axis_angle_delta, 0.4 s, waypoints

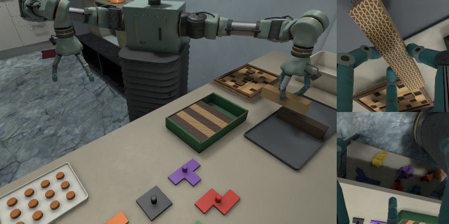R 459 -187 972, 0 0 -100, -71 71 0, 142, tips 0 -82 146, 71 41 146, -71 41 147. L 336 617 937, 2 4 -100, 81 -58 -1, 39, tips 0 31 147, 20 -15 145, -21 -15 145. Base. Camera 1089 376 1364, -76 -22 -61, -27 96 -1

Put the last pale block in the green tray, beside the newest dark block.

right position: 0.0 0.0 0.0; thumb: 0.0 0.0 0.0; index: 0.0 0.0 0.0; middle: 0.0 0.0 0.0
left position: 2.8 -16.4 -0.2; rotation: 0.71 -0.58 0.40 2.8; gripper: 2.4; thumb: 0.0 -1.0 -0.3; index: -0.4 0.7 -0.2; middle: 0.4 0.6 -0.2
base: 0.0 0.0 0.0
